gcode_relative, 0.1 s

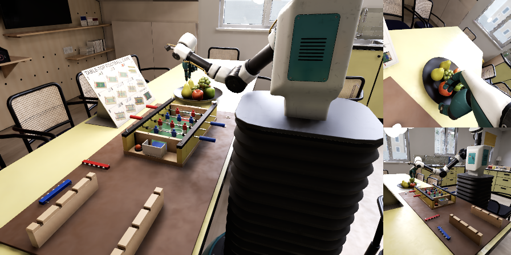R 518 -510 927, 0 0 -100, 20 -98 0, 34, tips 15 22 124, 24 71 125, 6 71 125, -10 40 67, -22 39 60. Base. Camera 77 760 1286, 28 -85 -45, -95 -31 0

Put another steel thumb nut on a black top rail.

G91 G1 X1.4 Y5.4 Z-6.9 A0.0 B0.0 C3.0 S34.2
